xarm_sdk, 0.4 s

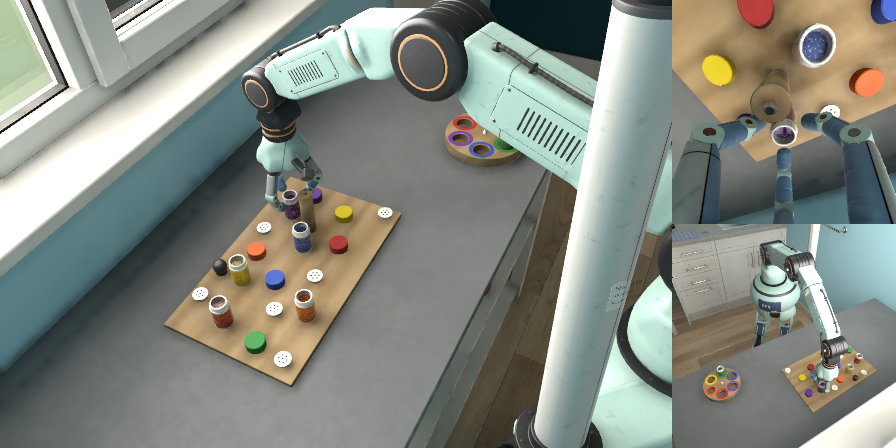R 538 371 67, 1 0 -100, 25 97 0, 45, tips 0 -31 147, 26 15 147, -26 15 147. Base. Camera -308 482 854, 68 -16 -72, -29 -96 -6
arm.set_servo_cartesian([538.2, 371.5, 67.1, 179.9, 0.4, 165.6])
arm.set_gripper_position(271)
arm.move_thumb(0.0, -30.9, 146.5)
arm.move_index(26.5, 15.0, 146.7)
arm.move_middle(-26.5, 15.2, 146.8)
base.move(0.0, 0.0, 0.0)

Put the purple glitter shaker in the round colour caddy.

arm.set_servo_cartesian([538.4, 370.9, 54.9, 179.8, 0.5, 165.6])
arm.set_gripper_position(272)
arm.move_thumb(0.0, -30.8, 146.5)
arm.move_index(26.4, 14.9, 146.7)
arm.move_middle(-26.5, 15.9, 146.7)
base.move(-0.1, -0.2, 0.0)
